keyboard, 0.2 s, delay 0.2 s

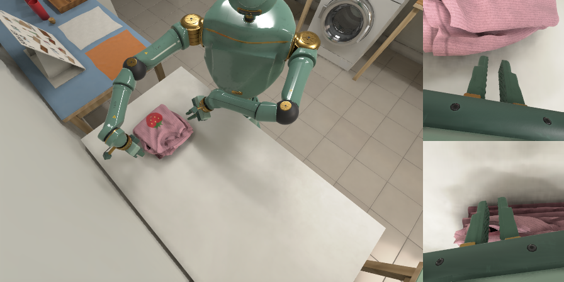R -350 881 348, 18 98 4, -79 12 61, 14. L -130 882 547, -68 74 4, -29 -32 90, 16. Base. Camera 948, -2 91 42, 100 2 0

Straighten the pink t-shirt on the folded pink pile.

R> s1
